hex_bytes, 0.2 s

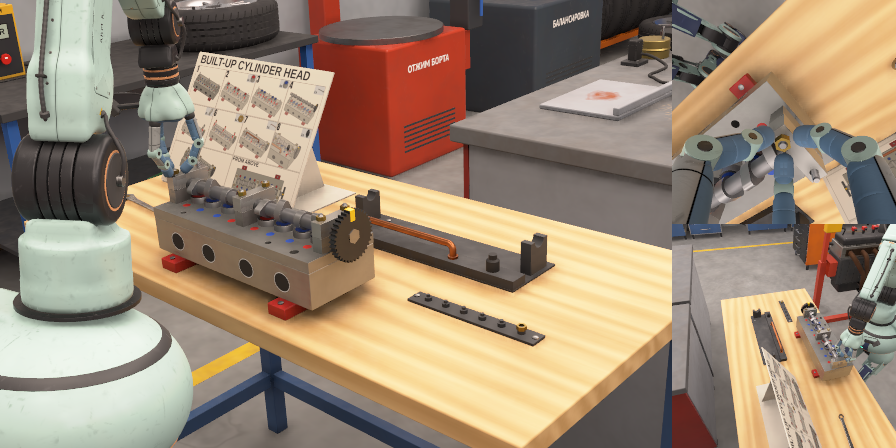R -317 490 1506, 0 100 1, 39 0 92, 20, tips 0 -18 146, 15 9 146, -16 9 146. Base. Camera 655, -2 38 92, 100 6 0

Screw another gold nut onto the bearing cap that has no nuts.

800800800806803243DBC800800800800800800800800800800800800
